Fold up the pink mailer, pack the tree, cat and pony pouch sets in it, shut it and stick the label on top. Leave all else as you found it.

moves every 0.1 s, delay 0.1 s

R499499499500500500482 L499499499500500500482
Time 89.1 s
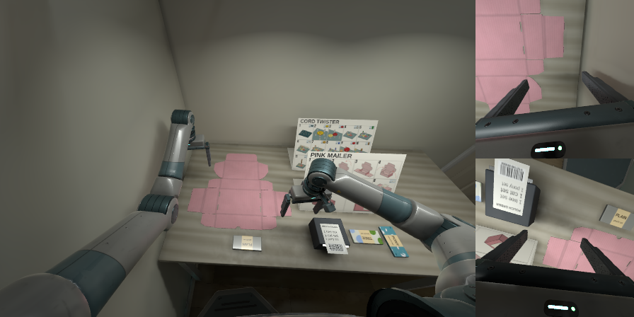C548 R561673331500600500400500491128e633615286 L446665388500600500400500490128e438625307

R496504506500501500500 L505503493500501500500
R491511517500503501500 L514508484500502500500e495510490
R485521530500505501500 L526516472500503500500e488518482
R481528541500506501500 L535522463500505500500e485523476
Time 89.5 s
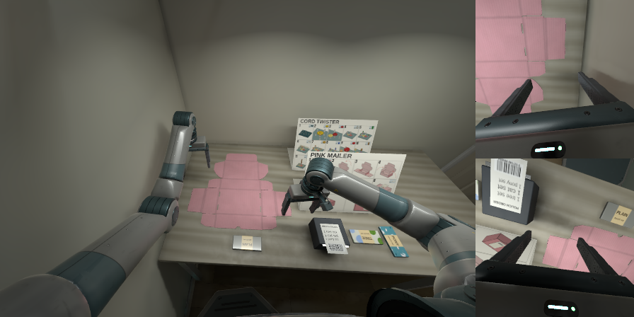C548 R560675334499600500400499492110e631616287 L448666385500600500400500492110e438626306

R479534547501507501500 L541527456500506499500e492527472
R480536551501507502500 L544530454500506499500
R484534547501507502500 L543535455499506499500
R488529540501506502500 L540540459499506499500
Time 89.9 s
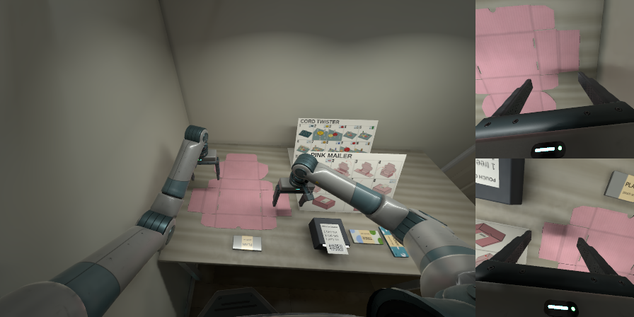C548 R554685348498600499400498500110e622621293 L461675373499600500400500497110e436635298

R493520528 L533541465499505500500
R496512515 L525538472500505500500
R498504506501501500500 L517527481
hold
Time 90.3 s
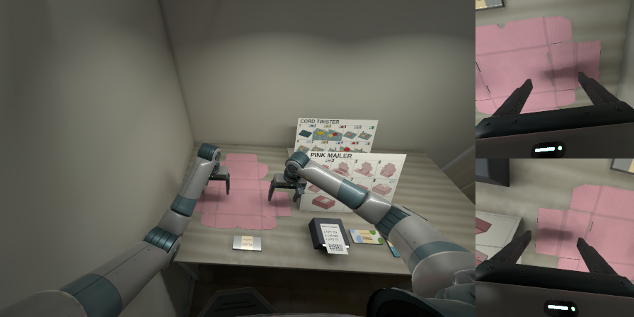C548 R551692357496600499400496504110e614624297 L471686363499600500400499502110e440643288

L503506495
hold
hold
hold
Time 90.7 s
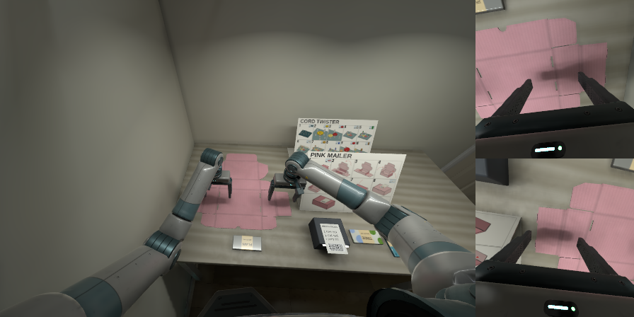C548 R551692358496600500400496504110e614624297 L473690361500600500400499504110e441644285

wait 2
R499498498 L498498499
hold
R498497498 L498498499
hold
R499498499
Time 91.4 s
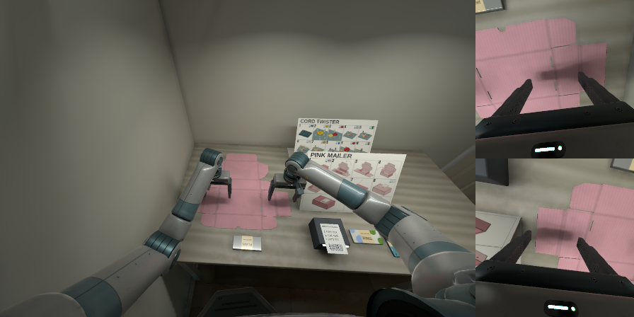C548 R551692357496600500400496504110e614624297 L473690361500600500400500504110e440644285

hold
hold
R501512500 L500511499
R502524501 L500522499
R501532500e490512495 L500531499
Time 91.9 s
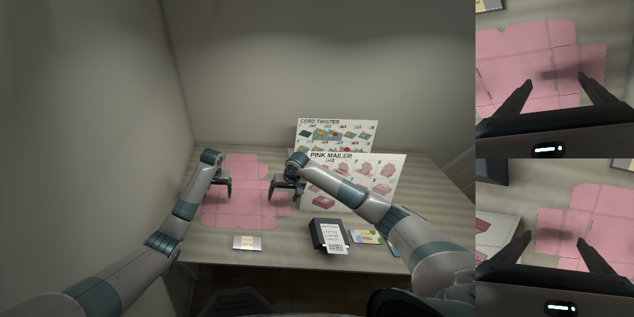C548 R551692358496600500400496504110e614624297 L473690361500600500400500504110e440644285

R500529500 L500531500
R498519499 L499528499
L499524499
R499503499 L499523498
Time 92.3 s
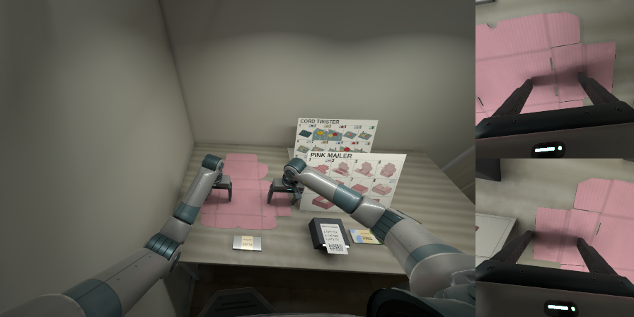C548 R552702358496600500400496504110e612627295 L473700361499600500400499504110e441645283

L499522499
L499523499
hold
hold
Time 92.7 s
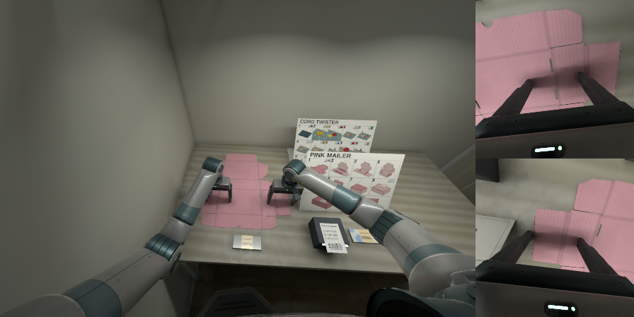C547 R552703359497600500400496504110e611628298 L473703363500600501400500505110e441646285

hold
R496501502
R492500502
R489500503
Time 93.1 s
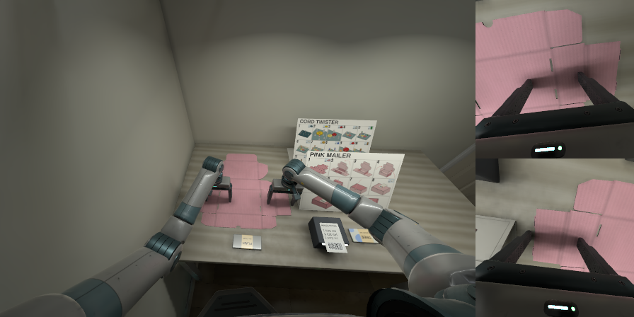C547 R552703360497600500400497504110e611628298 L473703364500600500400500504110e441645286

R487500503
hold
R493499502
R493494502
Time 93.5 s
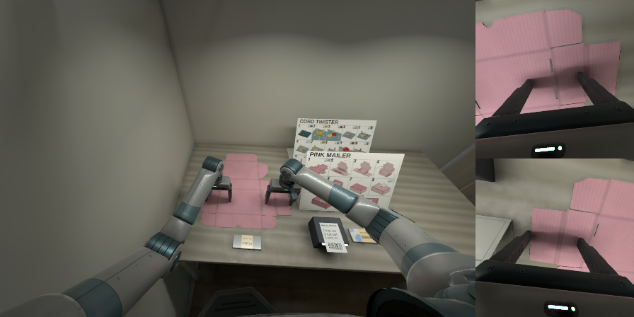C547 R549703360498600500400498504111e609628299 L473702363500600500400500504110e441645286

R493488502
R491483502
R489480502
R485478502
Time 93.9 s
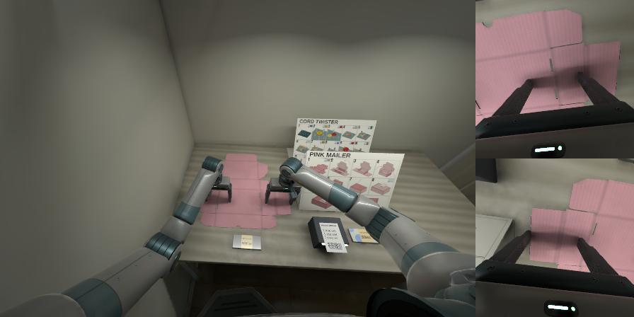C547 R549700360498600500400498505112e609628300 L472702363500600500400500504110e441645286

R480477503
R474477503
R468479503e484502510
R462484504e479505511
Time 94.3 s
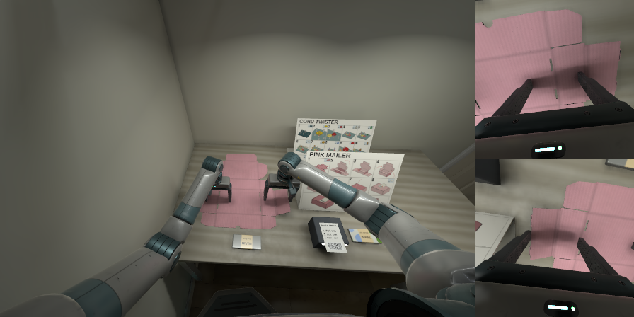C547 R546693360499600500400499505112e608626303 L472702364500600500400500504110e440645286

R459490504e476507510
R461493504
R469495503
R494493502
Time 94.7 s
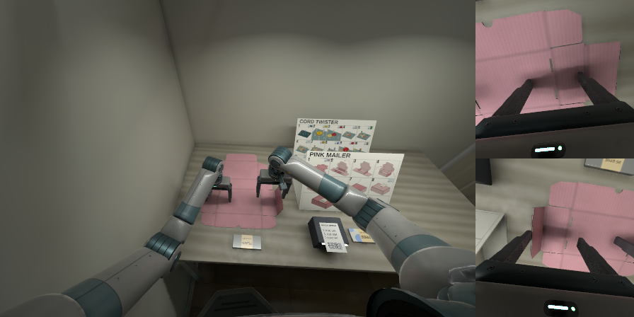C547 R536687361500600500400500505111e601627308 L473703364500600500400500504110e441645287

R521491501
R546496499
R555506498e543491477
R544524499e530499477
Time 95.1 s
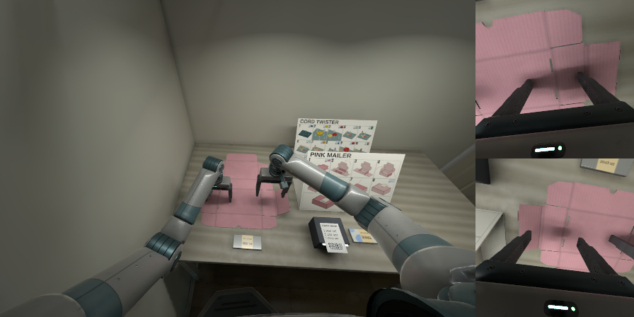C547 R538684360497600500400497504110e605625306 L473702363500600500400500505110e441645286

R526538500e512507481
R506541501
R495535502
R492523502
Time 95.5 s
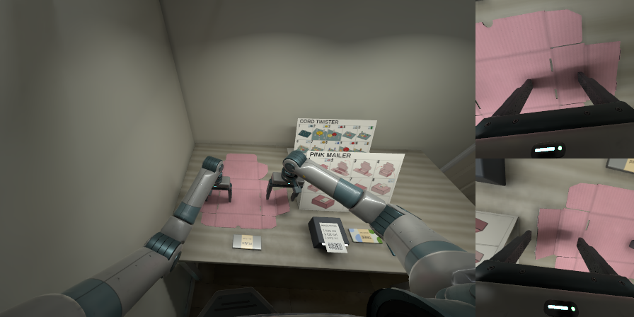C547 R549691360496600500400496504110e611626300 L473702363500600500400500505110e441645286

R494512502
hold
hold
hold
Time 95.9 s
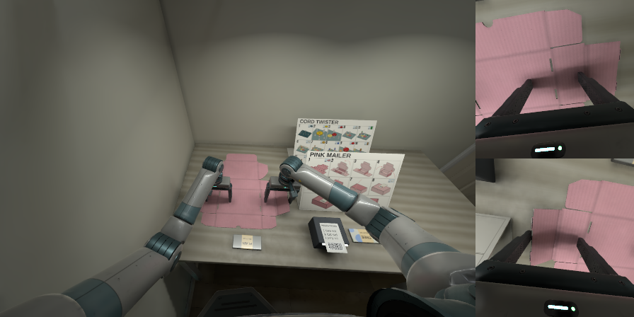C547 R548699360496600500400496504110e609628300 L473703363500600500400500504110e441645286

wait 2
R499502502
R500503504
hold
R500502504
hold
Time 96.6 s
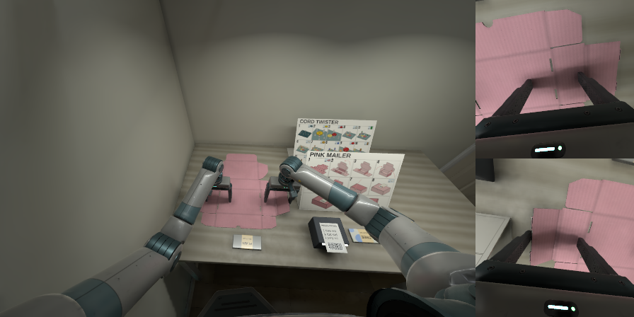C547 R548699360496600500400496504110e609628300 L473703363500600500400500504110e441645286

R499501502
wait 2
R499496502500500500460
R499492501500500500460
R500488502500500500460
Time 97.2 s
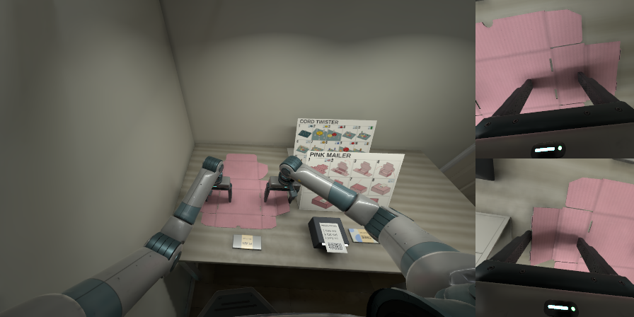C547 R548699361496600500400496504110e609628300 L473703363500600500400500504110e441645286

R500488501
R500491502
hold
R498499502499500500460
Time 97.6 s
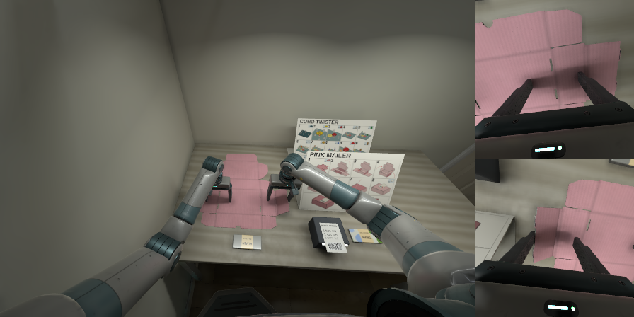C547 R548695361497600501400497504075e610626301 L473703363500600500400500504110e441645286

R497501501499500500460
R495492502500500499460
R493483501500500498465
R490474502500500497500
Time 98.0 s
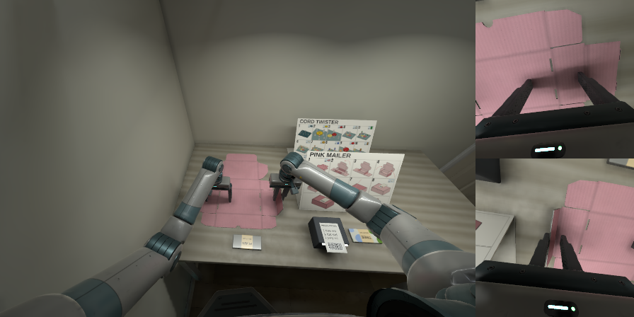C547 R548693361497600500400497504013e610626301 L473703363500600500400500504110e441645286

R486472502499500497500e489496513
R481473502499500497500e485498515
R477475503499500497500
R472478503e482493520
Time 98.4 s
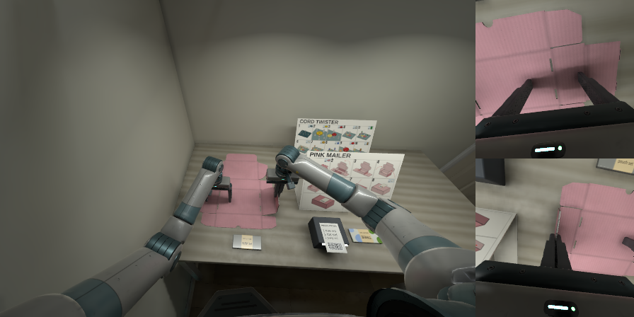C547 R544685361502600500400502504002e607624305 L473703363500600500400500504110e441645286

R468481503500500499500e483488523
R465486503500500499500e483485525
R464492503500500499500e481484526
R464497503500500499500e481485525
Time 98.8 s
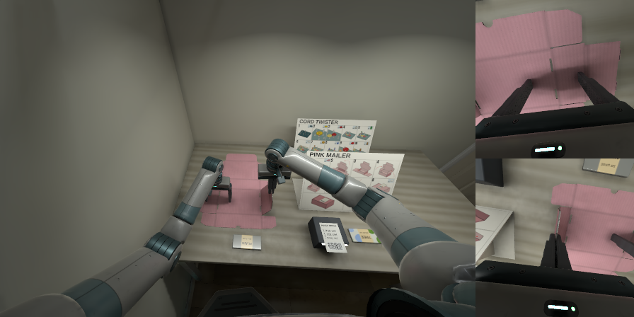C547 R536678361506600500400506504002e601621313 L473703364500600500400500504110e441645286

R467502503e483486521
R476505502e488491514
R487507502500500501500
hold
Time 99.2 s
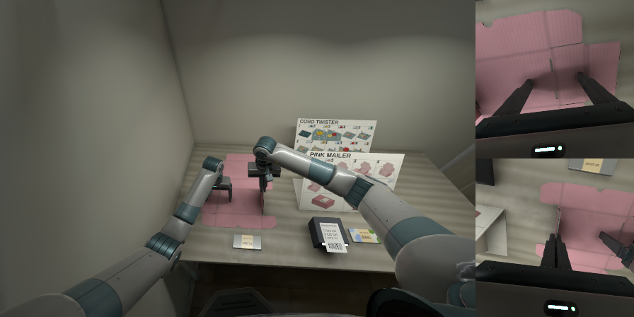C547 R527676362508600500400508504002e595616321 L473703364500600500400500504110e441645286

hold
hold
R500507501500500500534
hold
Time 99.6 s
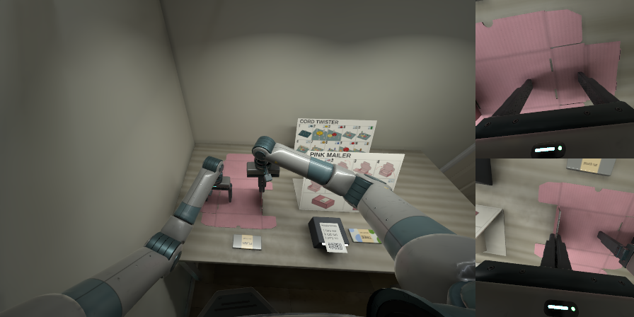C547 R526676362507600500400507504006e595615321 L473702364500600500400500504110e441645286

hold
hold
R499499502
R500487502e503491505
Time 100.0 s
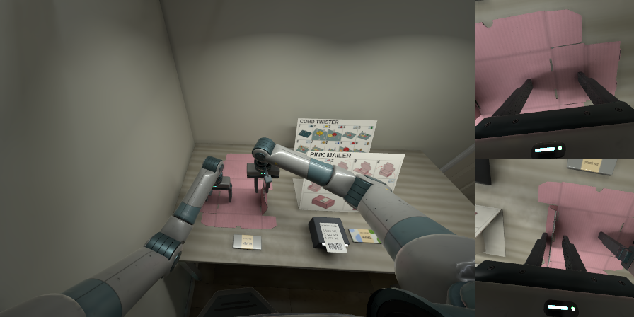C547 R526677361507600500400507504036e595616321 L473702363500600500400500504110e441645286

R501475500499500501500e510479510
R506470489499500502500e520478506
R510473475500500503500e531477500
R516486459500500504500e541484489
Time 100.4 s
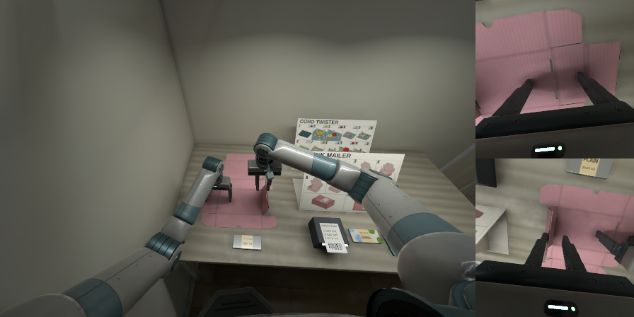C547 R527670360506600500400506504036e597611323 L473703363500600500400500504110e441645286

R521498450500500505500
R529512450499500504500
R536521455499500504500
R541530465
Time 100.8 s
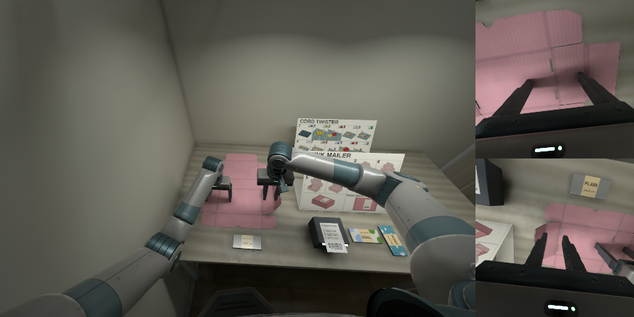C547 R534669345501600501400501504036e611608318 L473702363500600500400500504110e441645286

R542538473
R533547482499500500500
R522553490
R511551496
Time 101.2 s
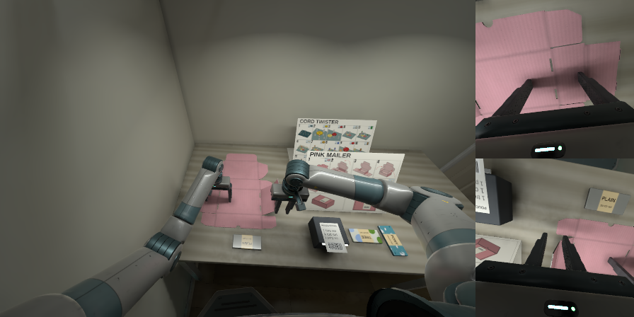C547 R546681336500600501400500504036e624609306 L473702363500600500400500504110e441645286

R504543499
R501528501
hold
R499506502
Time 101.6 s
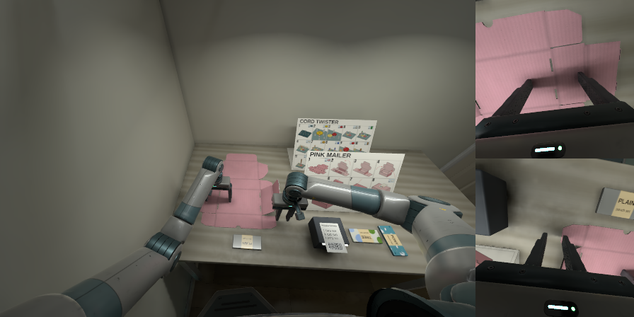C547 R548694335500600500400500504036e624613301 L473702363500600500400500504110e441645286

hold
hold
hold
R497510501500500500464
R496520501
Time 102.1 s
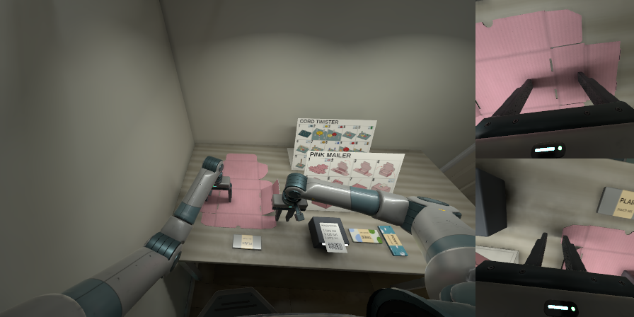C547 R548694335500600500400500504036e624614301 L473702363500600500400500504110e441645286

R495527501
R495526501
R492518501
R489509502
